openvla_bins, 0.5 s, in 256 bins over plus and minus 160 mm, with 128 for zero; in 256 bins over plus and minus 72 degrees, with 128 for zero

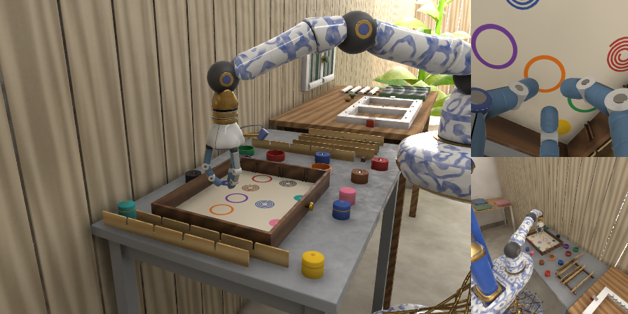R -22 57 979, 2 94 33, -47 30 -83, 24, tips 0 -20 147, 17 10 146, -17 10 146. Base. Camera 458, -2 -95 -32

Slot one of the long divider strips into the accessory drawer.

128 128 128 128 128 128 44 128 128 128 128 128 128 128 128 128 177 224 128
